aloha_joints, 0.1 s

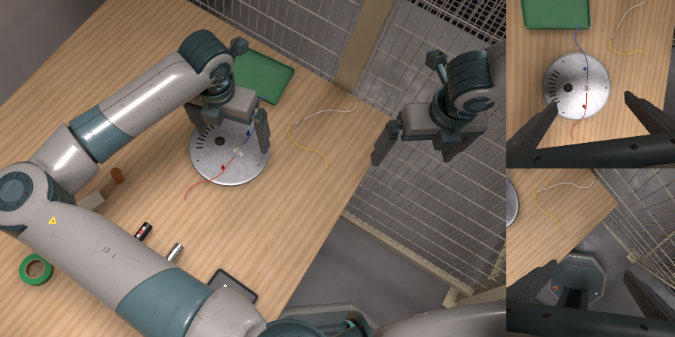R joints 137 8 -138 128 120 -38 83, 437 -63 179, 0 0 -100, 0 -100 0, 128. L joints 72 55 -72 114 90 -90 30, 533 263 103, -6 -19 -98, -45 -87 19, 128. Torso joints 724. Camera 78 322 1041, 38 -9 -92, -9 -99 6
[1.249, 0.956, -1.249, 1.982, 1.572, -1.565, 0.526, 1.00, 2.389, 0.145, -2.410, 2.226, 2.087, -0.664, 1.456, 1.00, 0.724]

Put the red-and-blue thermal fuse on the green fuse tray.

[1.342, 0.884, -1.332, 1.960, 1.553, -1.600, 0.507, 1.00, 2.388, 0.145, -2.411, 2.226, 2.087, -0.664, 1.457, 1.00, 0.724]
